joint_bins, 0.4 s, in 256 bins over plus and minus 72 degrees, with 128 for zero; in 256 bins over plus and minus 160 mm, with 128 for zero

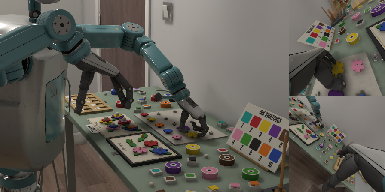R joints 110 98 -70 136 -76 75 -168, 361 -324 263, 0 0 -100, 86 50 0, 96, tips 15 -12 123, 21 106 124, 4 106 125. L joints 99 42 -114 94 61 -33 41, 583 170 8, 0 -1 -100, -87 50 0, 23, tips 17 -20 107, 17 -72 108, 6 -44 74. Torso joints 243. Base. Camera 562 -1302 564, -10 96 -27, 99 10 0

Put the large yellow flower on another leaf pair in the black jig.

128 128 128 128 128 128 128 255 128 128 128 128 128 128 128 128 128 128 128 128 128 128 128 128 59 128 127 127 128 129 127 128 128 126 128 128 128 128
